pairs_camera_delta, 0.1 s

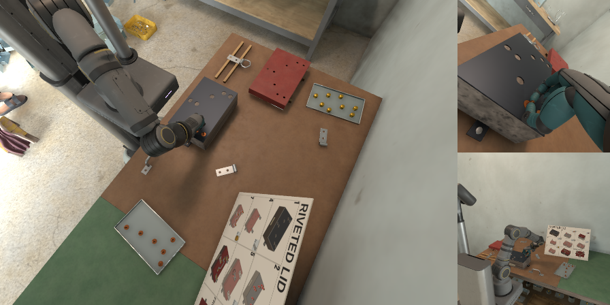R -103 -74 699, 5 24 97, 59 -79 16, 0, tips 14 30 90, 16 46 92, 6 37 56. Base. Camera 702, -1 -35 -94

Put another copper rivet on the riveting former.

position x=+0 y=+0 z=+1 grip=+1 thumb thumb_x=+0 thumb_y=-1 thumb_z=+0 index index_x=+0 index_y=+1 index_z=+0 middle middle_x=+0 middle_y=+0 middle_z=+0
